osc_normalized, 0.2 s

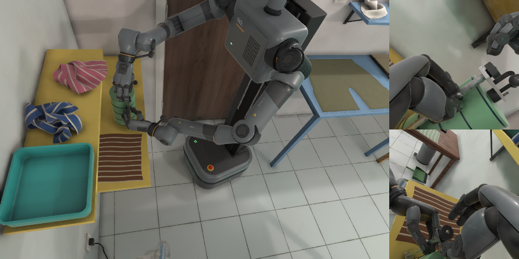R 616 -71 249, 3 3 -100, 62 78 5, 38, tips 17 20 124, 26 74 124, 6 74 124, -13 40 67. L 617 -74 148, 3 -100 1, -100 -3 -1, 0, tips 17 -41 122, 24 -52 123, 6 -52 122, -13 -54 120. Base. Camera 768 619 1026, -36 -45 -82, -88 45 14

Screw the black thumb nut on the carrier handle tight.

[0.007, 0.034, -0.043, -0.001, 0.000, -0.013, 0.29, 0.000, 0.009, -0.003, 0.000, 0.000, 0.000, 0.000, 0.000, 0.000, 0.000, 0.000, 0.000, 0.000, 0.000, 0.000, 0.000, 0.000, 0.000, 1.00, 0.000, 0.000, 0.000, 0.000, 0.000, 0.000, 0.000, 0.000, 0.000, 0.000, 0.000, 0.000, 0.000, 0.000, 0.000]
